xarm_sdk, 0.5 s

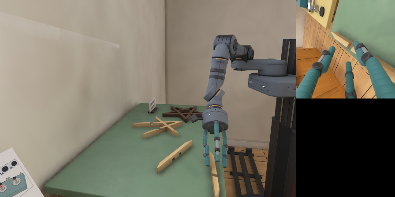R 507 471 63, 18 74 -65, 77 -51 -38, 53. Base. Camera 768 1199 486, -3 -97 -24, -100 4 -3
arm.set_servo_cartesian([506.5, 471.1, 63.5, -149.7, -41.6, 35.1])
arm.set_gripper_position(349)
base.move(0.0, 0.0, 0.0)

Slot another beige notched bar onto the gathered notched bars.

arm.set_servo_cartesian([512.8, 472.8, 47.4, -149.7, -41.6, 35.1])
arm.set_gripper_position(250)
base.move(0.0, 0.2, 0.0)
